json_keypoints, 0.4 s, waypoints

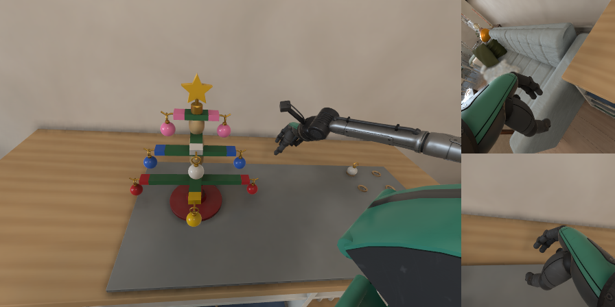R 474 -608 120, 35 16 -92, 53 -85 6, 49, tips 15 15 125, 24 79 125, 6 79 126, -10 40 66, -21 39 60. L 519 363 185, 0 1 -100, -88 -47 0, 48, tips 15 -15 124, 24 -78 125, 6 -78 125, -10 -40 66, -21 -39 60. Base. Head -40 30. Camera 137 -58 524, 58 -56 -59, -64 -77 10
{"right": {"points": [432.0, -627.0, 230.5, 456.2, -578.4, 118.1, 492.7, -636.7, 121.9], "thumb": [15.2, 14.8, 124.6], "index": [23.8, 78.5, 125.4], "middle": [6.1, 78.8, 125.7], "ring": [-9.6, 40.4, 65.7], "little": [-21.3, 39.2, 59.7]}, "left": {"points": [519.2, 362.7, 305.2, 489.0, 347.3, 185.2, 549.0, 379.3, 185.3], "thumb": [14.9, -15.3, 124.5], "index": [23.8, -78.1, 125.2], "middle": [5.9, -78.3, 124.9], "ring": [-10.0, -40.0, 65.8], "little": [-21.3, -39.0, 59.7]}, "base": [0.0, 0.0, 0.000], "head": [-0.699, 0.521]}

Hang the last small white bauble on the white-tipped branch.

{"right": {"points": [374.6, -683.6, 223.3, 415.5, -648.0, 111.0, 420.7, -716.2, 112.1], "thumb": [15.3, 14.8, 124.6], "index": [23.8, 78.6, 125.4], "middle": [6.1, 78.9, 125.7], "ring": [-9.7, 40.5, 65.7], "little": [-21.1, 39.2, 59.7]}, "left": {"points": [519.6, 362.7, 305.1, 489.4, 347.4, 185.0, 549.3, 379.4, 185.1], "thumb": [14.8, -14.8, 124.5], "index": [23.7, -78.2, 125.2], "middle": [5.9, -78.4, 124.9], "little": [-20.7, -39.1, 59.0]}, "base": [0.1, 0.2, 0.000]}
